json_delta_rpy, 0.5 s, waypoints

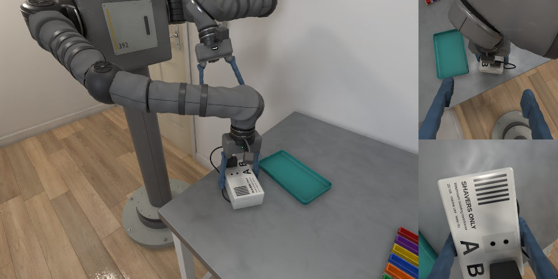R 644 -13 17, 3 -5 -100, -50 -86 2, 89. L 528 39 228, 45 -12 -88, -51 -85 -14, 114. Camera 934 -385 511, -60 54 -59, 67 74 -2

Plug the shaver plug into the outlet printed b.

{"right": {"position": {"x": 1.0, "y": 0.4, "z": -4.3}, "rotation": {"roll": 0.4, "pitch": -0.2, "yaw": 0.0}, "grip": 0.89}, "left": {"position": {"x": 0.4, "y": 0.4, "z": -0.2}}}
